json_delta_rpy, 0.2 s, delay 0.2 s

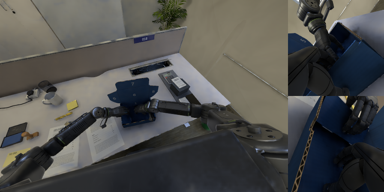R 421 -61 755, 8 -4 -100, 44 90 0, 46, tips 12 11 105, 18 69 105, 3 70 105, -11 71 102, -23 73 92. L 425 61 791, 18 -27 -95, 1 96 -27, 46, tips 13 -10 104, 18 -69 105, 3 -69 105, -10 -68 102, -23 -70 92. Base. Camera 120 -16 1458, 54 -13 -83, -23 -97 0

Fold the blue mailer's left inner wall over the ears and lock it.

{"right": {"grip": 0.60}, "left": {"position": {"x": -0.2, "y": 1.7, "z": -8.0}, "rotation": {"roll": 2.0, "pitch": 1.5, "yaw": -0.4}, "grip": 0.40, "thumb": {"thumb_x": 0.8, "thumb_y": -2.8, "thumb_z": -0.4}, "index": {"index_x": 0.0, "index_y": 3.2, "index_z": 0.0}, "middle": {"middle_x": 0.0, "middle_y": 2.1, "middle_z": 0.0}, "ring": {"ring_x": 0.0, "ring_y": 1.4, "ring_z": 0.1}, "little": {"little_x": 0.0, "little_y": 2.3, "little_z": 0.0}}}
